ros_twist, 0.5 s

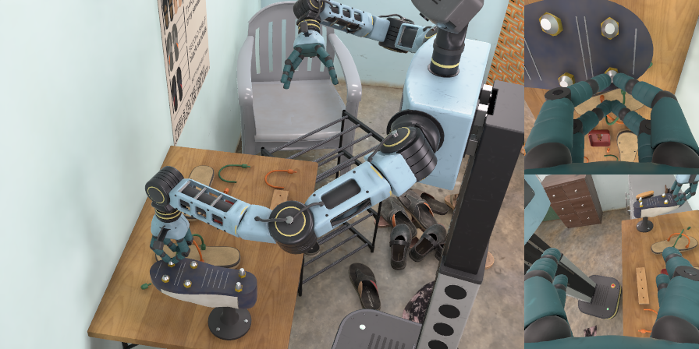R 388 -103 418, -30 81 -51, 95 24 -19, 112, tips 19 -66 131, 19 66 131, -19 66 131, -19 -66 131. L 555 397 183, 0 1 -100, 99 15 0, 1, tips 20 9 128, 19 -8 128, -19 -5 130, -19 4 130. Base. Camera -13 1266 1341, 27 -70 -66, -93 -37 0

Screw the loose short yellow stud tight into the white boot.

right_twist: {linear: {x: 0.000, y: -0.001, z: 0.000}, angular: {x: 0.00, y: 0.00, z: 0.00}}
right_gripper: {position: 0.112}
right_thumb: {thumb_x: 0.000, thumb_y: 0.000, thumb_z: 0.000}
right_index: {index_x: 0.000, index_y: 0.000, index_z: 0.000}
right_middle: {middle_x: 0.000, middle_y: 0.000, middle_z: 0.000}
right_ring: {ring_x: 0.000, ring_y: 0.000, ring_z: 0.000}
left_twist: {linear: {x: -0.012, y: 0.002, z: 0.000}, angular: {x: 0.00, y: 0.01, z: -0.64}}
left_gripper: {position: 0.000}
left_thumb: {thumb_x: 0.000, thumb_y: 0.000, thumb_z: 0.000}
left_index: {index_x: 0.000, index_y: 0.002, index_z: -0.002}
left_middle: {middle_x: 0.000, middle_y: 0.000, middle_z: -0.002}
left_ring: {ring_x: 0.000, ring_y: 0.000, ring_z: -0.002}
cmd_vel: {linear: {x: 0.000, y: 0.000}, angular: {z: 0.000}}
